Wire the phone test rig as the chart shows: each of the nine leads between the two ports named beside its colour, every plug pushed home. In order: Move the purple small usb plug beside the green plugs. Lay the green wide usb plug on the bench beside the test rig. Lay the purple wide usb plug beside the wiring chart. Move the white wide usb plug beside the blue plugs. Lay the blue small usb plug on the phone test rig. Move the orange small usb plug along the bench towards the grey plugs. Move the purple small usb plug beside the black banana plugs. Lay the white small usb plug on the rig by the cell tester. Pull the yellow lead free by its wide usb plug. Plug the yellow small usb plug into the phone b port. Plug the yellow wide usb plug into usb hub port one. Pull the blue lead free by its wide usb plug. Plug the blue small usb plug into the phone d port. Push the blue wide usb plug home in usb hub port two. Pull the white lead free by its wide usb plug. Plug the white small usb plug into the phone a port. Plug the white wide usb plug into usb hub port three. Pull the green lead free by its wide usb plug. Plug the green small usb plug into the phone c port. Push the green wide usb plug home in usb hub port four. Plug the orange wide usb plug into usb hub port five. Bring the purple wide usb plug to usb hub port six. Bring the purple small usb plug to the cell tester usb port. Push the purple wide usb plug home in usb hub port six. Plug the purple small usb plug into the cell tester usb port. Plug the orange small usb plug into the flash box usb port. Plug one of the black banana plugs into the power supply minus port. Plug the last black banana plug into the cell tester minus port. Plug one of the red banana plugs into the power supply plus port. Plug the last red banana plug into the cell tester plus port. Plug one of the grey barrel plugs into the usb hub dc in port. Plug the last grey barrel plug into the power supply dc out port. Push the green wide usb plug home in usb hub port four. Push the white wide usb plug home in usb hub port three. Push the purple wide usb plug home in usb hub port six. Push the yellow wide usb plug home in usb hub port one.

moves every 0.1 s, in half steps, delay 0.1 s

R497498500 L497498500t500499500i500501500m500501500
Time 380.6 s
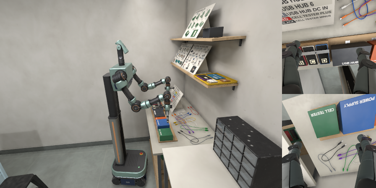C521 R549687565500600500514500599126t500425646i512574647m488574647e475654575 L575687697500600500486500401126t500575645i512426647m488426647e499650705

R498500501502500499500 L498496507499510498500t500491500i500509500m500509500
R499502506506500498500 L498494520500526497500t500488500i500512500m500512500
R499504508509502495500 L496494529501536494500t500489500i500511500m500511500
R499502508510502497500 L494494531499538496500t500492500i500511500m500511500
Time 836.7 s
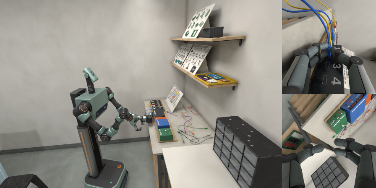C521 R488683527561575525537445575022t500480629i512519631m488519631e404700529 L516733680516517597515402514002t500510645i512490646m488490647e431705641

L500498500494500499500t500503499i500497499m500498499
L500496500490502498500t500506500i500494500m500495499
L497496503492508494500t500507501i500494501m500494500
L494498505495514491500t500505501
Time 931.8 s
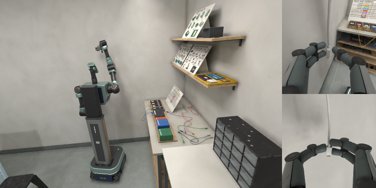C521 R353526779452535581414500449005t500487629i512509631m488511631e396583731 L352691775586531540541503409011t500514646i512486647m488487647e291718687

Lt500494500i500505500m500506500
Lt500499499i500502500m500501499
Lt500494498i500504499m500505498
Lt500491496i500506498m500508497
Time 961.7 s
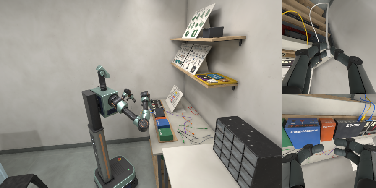C521 R516684610530588537478469592021t500480630i512519631m488518630e490679525 L457715748529584546443477579002t500509646i512490647m488491647e387710680

R488472520511494501500 L461490556527492527500
R487472519510494502500 L458488556527492527500
R487472519510494502500 L458486556527490527500
R487472519511494501500 L458486553527490527500
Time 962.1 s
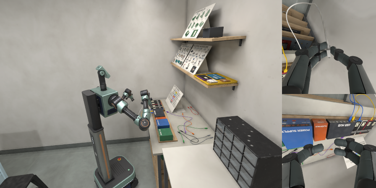C521 R514678615527585544475462589021t500480630i512519631m488518630e492679528 L449713760510577563445451568002t500509646i512490647m488491647e388709682

R486472517511492501500 L460484549527492527500
R486470517510492502500 L459482547527492527500
R486468517510494502500 L460480546527492527500
R486470517510494502500 L462480545527492527500
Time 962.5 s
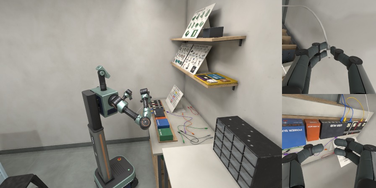C521 R511672619523582552471455584021t500480630i512519631m488518630e494678530 L440709771492564577453430554002t500509646i512490647m488491647e388708683

R484470516508492501500 L463478544527494529500
R483470514508492501500 L465476539526494528500
R483470514510494502500 L468474537527494527500
R485472513510494502500 L470476533526496525500
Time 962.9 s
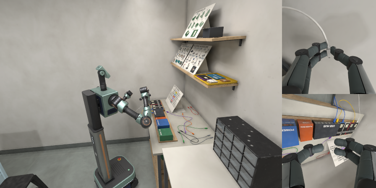C521 R508666622520579558467449580021t500480630i512519631m488518630e496678534 L433705780477545586467413537002t500509646i512490647m488491647e388708684

R489482506 L480486519517498517500
R496492501502498499500 L492494506
L497498500
hold
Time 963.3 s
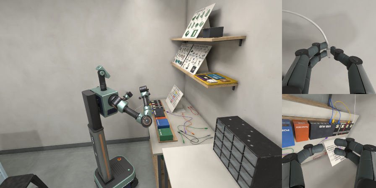C521 R507663624518577561466447577021t500480630i512519631m488518630e497677535 L429702784472533590476407527002t500509646i512490647m488491647e386708685

R496500498
hold
hold
R499498498 B500500499
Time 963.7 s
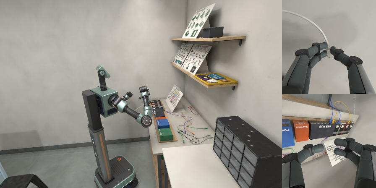C521 R507663624518577561466447577021t500480630i512519631m488518630e497677535 L429702784472533590476407527002t500509646i512490647m488491647e386708685

B497496493
B493489481
B487481467
B481473454
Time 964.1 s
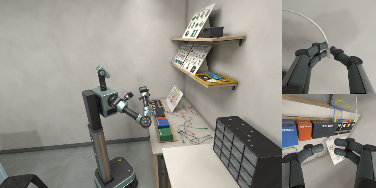C521 R508663618520577560468447579021t500480630i512519631m488518630e495677530 L436703780476534591477407529002t500509646i512490647m488491647e388708683

B476467443
B473463434
B470460426
B468458423
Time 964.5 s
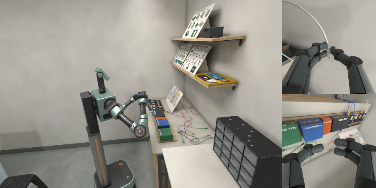C521 R509663577530577556482447583021t500480630i512519631m488518630e483676497 L466702750492534594482407532002t500509646i512490647m488491647e401709665

B468457423
B468458424
B470460428
B474465436
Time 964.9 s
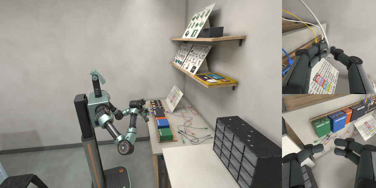C521 R500663527542577548501446584021t500480630i512519631m488518630e457677455 L497702705512533593490407535002t500509646i512490647m488491647e415708637

B478470445
B483477457
B489483470
B495491485
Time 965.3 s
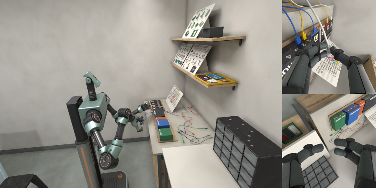C521 R488663496549577542514446583021t500480630i512519631m488518630e433677429 L511701672526533591495407536002t500509646i512490647m488491647e421708615

hold
hold
hold
hold
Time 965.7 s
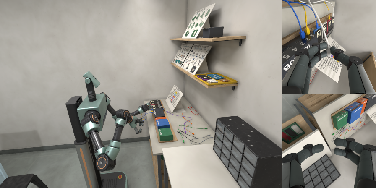C521 R487663494549577541515447583021t500480630i512519631m488518630e429677426 L513702670528534590496407536002t500509646i512490647m488491647e421708612

hold
hold
hold
hold
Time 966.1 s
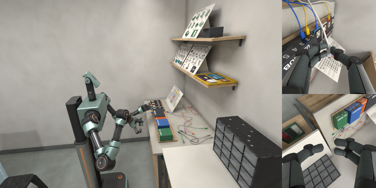C521 R487663493549577541515447583021t500480630i512519631m488518630e428677425 L512702669528533590495407536002t500509646i512490647m488491647e421708612

hold
hold
L484532508512500505500
L470566514523498512500
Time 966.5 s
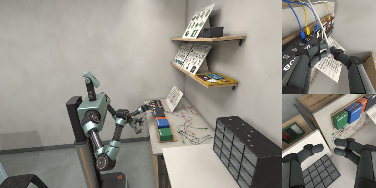C521 R487663493549577541515447583021t500480630i512519631m488518630e428677425 L512702669528533590495407535002t500509646i512490647m488491647e421708612

L465584514530500517500
L466580510528504515500
L473578505524506514500
L486566502517506512500
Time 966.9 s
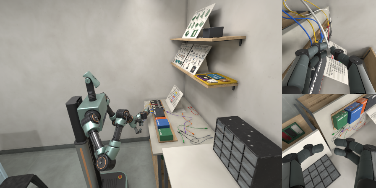C521 R487663493549577541515447583021t500480630i512519631m488518630e428677425 L506719672526517595507401516002t500509646i512490647m488491647e412713610

L500558500511504507500
L510546502
L508526501
L503508500
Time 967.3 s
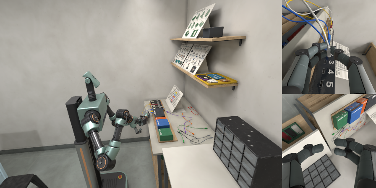C521 R487663493549577540515447583021t500480630i512519631m488518630e428677425 L506730672528511595511401509002t500509646i512490647m488491647e411713610

hold
hold
hold
hold
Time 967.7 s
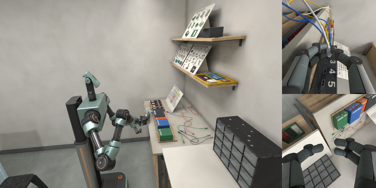C521 R487663493549577541515447583021t500480630i512519631m488518630e428677425 L507731672528512595511401509002t500509646i512490647m488491647e412713610

hold
hold
hold
L507502502500500503500
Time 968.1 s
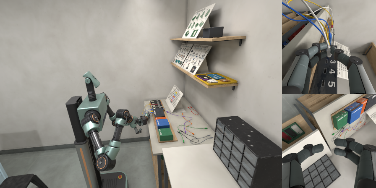C521 R487663493549577541515447583021t500480630i512519631m488518630e428677425 L507731672528512595511401509002t500509646i512490647m488491647e412713610

L515504503
L521506503501500504500
L521506503501500504500
L518506503501500504500
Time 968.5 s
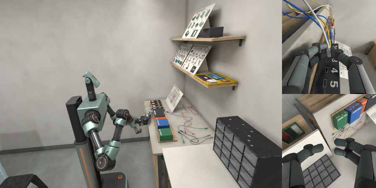C521 R487663493549577541515447583021t500480630i512519631m488518630e428677425 L510732672527512595514401509002t500509646i512490647m488491647e415711610

L515504503501500504500
L511502501500500503500
hold
hold
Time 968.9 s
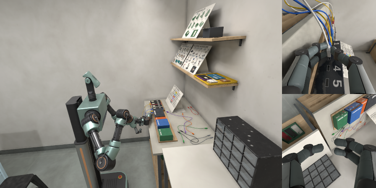C521 R487663493549577541515447583021t500480630i512519631m488518630e428677425 L513733673527512596516402508002t500509646i512490647m488491647e420709610

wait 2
L498498501
L501498502
L507498502
L508498501
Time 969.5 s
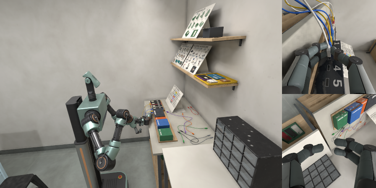C521 R487663493549577541515447583021t500480630i512519631m488518630e428677425 L514733673527513596516402508002t500509646i512490647m488491647e420709610

L508498501497500500500
L510496499494500499500
L511498501503500500500
L511500501510500499500
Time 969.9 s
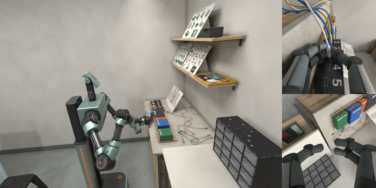C521 R486663493549577541515447583021t500480630i512519631m488518630e428677425 L515733673526514595516402510002t500509646i512490647m488491647e422708610

L508500501506502501500
L506498501497502500500
L503496500
hold
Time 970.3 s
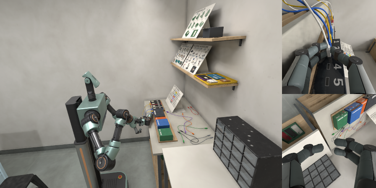C521 R486663493549577541515447583021t500480630i512519631m488518630e429677425 L515733673526511596516402507002t500509645i512490647m488490647e424707610

hold
L500498500
L498498501497502500500t500486493i500511495m500512494
L498498501494500499500t500498498i500502498m500502498
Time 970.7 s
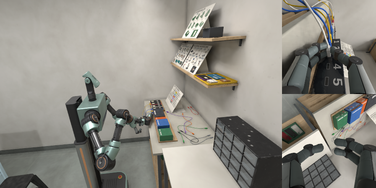C521 R487663493549577541515447583021t500480630i512519631m488518630e429677425 L515733673526512596516402508002t500509645i512490647m488490647e423708610

L498496501490500498500t500506500i500496500m500495499
L498496501489502496500t500507500i500495500m500495499
L497496503489502493500t500507501m500495500
L495496504491502492500t500503500m500497500
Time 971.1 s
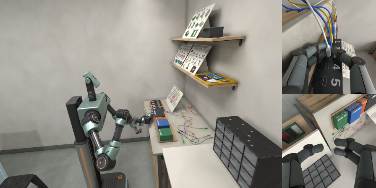C521 R487663493549577541515447583021t500480630i512519631m488518630e428677425 L516733673528517595515402514012t500515645i512486647m488486646e422708610

L495496504492502494500m500499500
L497498503495502497500
Li500501500
hold
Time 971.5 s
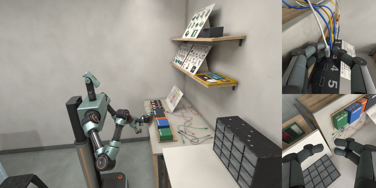C521 R487663493549577541515447583021t500480630i512519631m488518630e428677425 L515733673529521593511402519015t500517645i512484647m488484646e420709611

hold
L496500501502502499500t500495500i500506499m500505500
L494500502504506499500
L497500503506506501500i500506500
L498498501506502501500t500495500i500505500m500505500
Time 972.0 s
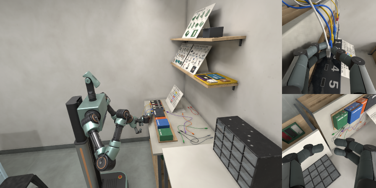C521 R487663493549577541515447583021t500480630i512519631m488518630e428677425 L515733674532519593511402516007t500513645i512489646m488488647e418710612

Lt500500501i500505500m500501500
L500498500503500500500t500493497i500506498m500506498
L500498500501496502500t500485493i500512495m500512495
L502498499500494503500t500479489i500516492m500517493
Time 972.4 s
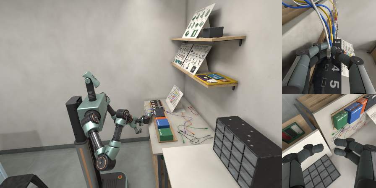C521 R487663493549577541515447583021t500480630i512519631m488518630e428677425 L515733674532517593512402514004t500511646i512491647m488489647e418710611

hold
L502498499500498500500i500515493
hold
hold
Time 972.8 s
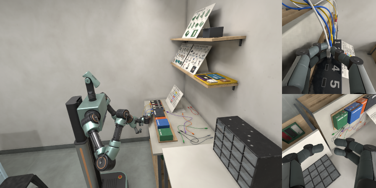C521 R487663493549577541515447583021t500480630i512519631m488518630e428677425 L515733673529517594513402514002t500510645i512492647m488490647e420709611

L506498501500500497500
L511500501501500494500
L516498500499500496500
L516498500496502498500
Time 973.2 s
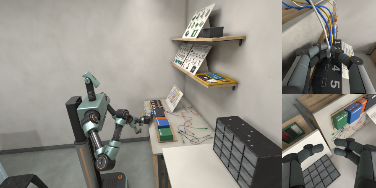C521 R486663493549577541515447583021t500480630i512519631m488518630e429677425 L516734674528516595510402514002t500510645i512492647m488490647e421708611

L516498500500502500500
L517500502507502499500
L514500501504502499500
L514498501499502498500
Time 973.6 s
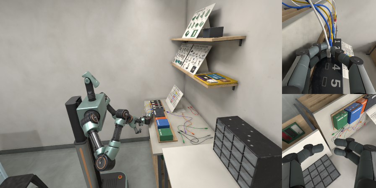C521 R486663493549577541515447583021t500480630i512519631m488518630e429677426 L516734673528515595511401512002t500510645i512492647m488490647e423707611

hold
L514498501497502497500
hold
hold
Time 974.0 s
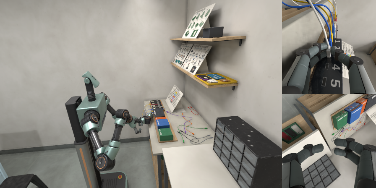C521 R486663493549577541515447583021t500480630i512519631m488518630e429677426 L516733673528517594512402514002t500510645i512492647m488490647e423708611

L508498501502502499500
L504498502
L498498501502502499500
L493498501
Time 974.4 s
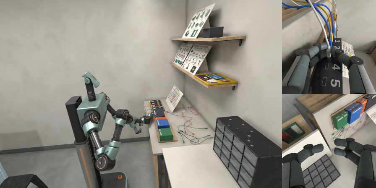C521 R487663493549577541515447583021t500480630i512519631m488518630e429677426 L516733673529516594512402513002t500510645i512492647m488490647e422708611

hold
hold
L494498499
hold
Lt500482491m500515493
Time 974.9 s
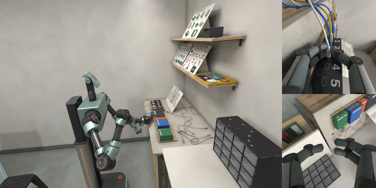C521 R487663493549577540515447583021t500480630i512519631m488518630e428677425 L516733673530516594512401513002t500510645i512492647m488490647e421709611

L497498500t500488494i500509495m500510495
L497496500497500500500t500499498i500499498m500500498
L496494495489500499500t500507500i500492500m500494500
L494494492479500499500t500508501i500492501m500493500
L491490486470500499500t500508501i500492501m500494500
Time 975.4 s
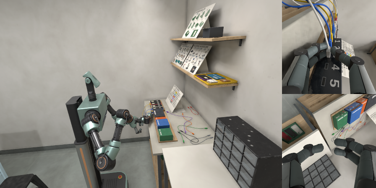C521 R487663493549577541515447583021t500480630i512519631m488518630e428677425 L516733673530519594512402516006t500512644i512489646m488488646e420709611

L490484482466500500500t500504500i500497500m500497500
L488474476466500500500t500501500
L485462476469500500500m500501500
L482442484479500499500
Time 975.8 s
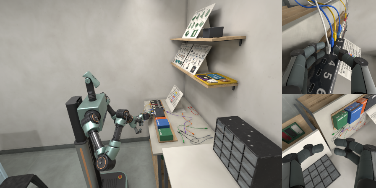C521 R487663493549577541515447583021t500480630i512519631m488518630e428677425 L514731669530539587511408537019t500519645i512483646m488482646e417710612

L482434494
L486454499
L493480501
hold
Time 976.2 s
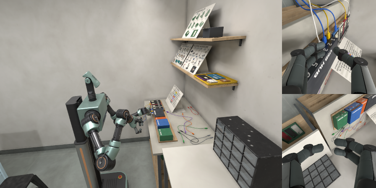C521 R487663493549577541515447583021t500480630i512519631m488518630e428677425 L511720667530547583511412546018t500518645i512483646m488483646e416711613

hold
hold
hold
R492494506503498500500 L510470487489508509500
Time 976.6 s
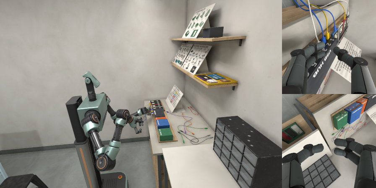C521 R487663493549577541515447583021t500480630i512519631m488518630e428677425 L511719667530547583511412546018t500518645i512483646m488483646e416711613

R487492513504494502500 L523446471478514518500
R484492516505492503500 L532444463474518519500
R486492517505492503500 L536464459474520519500
R486490517505494503500 L538476458474522519500
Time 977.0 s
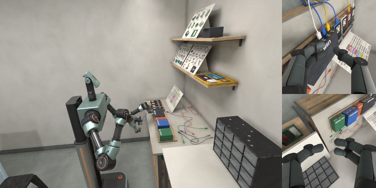C521 R485662496546577545513444582021t500480630i512519631m488518630e429677426 L516711660532562572526421556018t500518645i512483646m488483646e423707613

R483490517507494502500 L540484454473522517500
R483490517506492501500 L541490453473522515500
R482490515504492502500 L542492450472522513500
R482490515505492503500 L542494447472522513500
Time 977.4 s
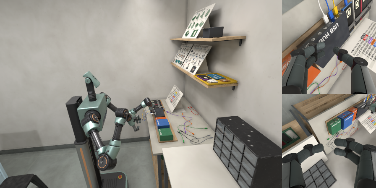C521 R482660500543575550509441580021t500480630i512519631m488518630e430676426 L525709650533578554544437564018t500518645i512483646m488483646e434700613

R484490516505494503500 L542498447472522513500
R483490514505494503500 L539496444470522514500
R483490514505492503500 L535492442470520514500
R482490515505492503500 L533486439470520514500
